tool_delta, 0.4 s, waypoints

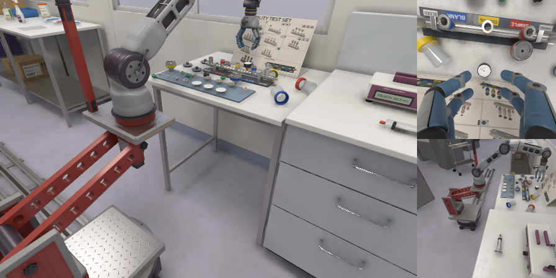R 212 317 1392, -1 100 -1, -88 0 48, 52, tips 18 -34 147, 18 33 147, -18 33 147, -18 -34 147. Base. Camera 1316, 0 55 83, 100 0 0

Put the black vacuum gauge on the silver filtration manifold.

R497494531500500501492t500503500i500496499m500496499r500504499 B500500500
